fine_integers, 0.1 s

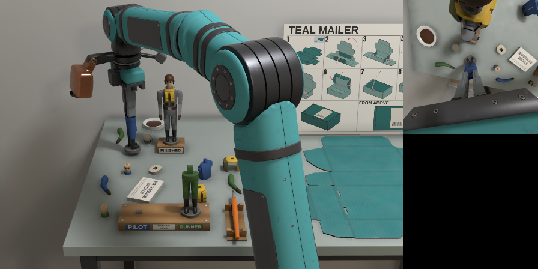R 796 -155 123, 0 0 -100, -98 22 0, 11. Base. Camera -282 534 718, 67 -58 -46, -65 -76 0
79640,-15473,12344,19612,-24534,-41,1073,0,0,0

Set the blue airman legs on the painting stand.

76387,-13429,15383,16334,-26854,7,0,-6,0,1
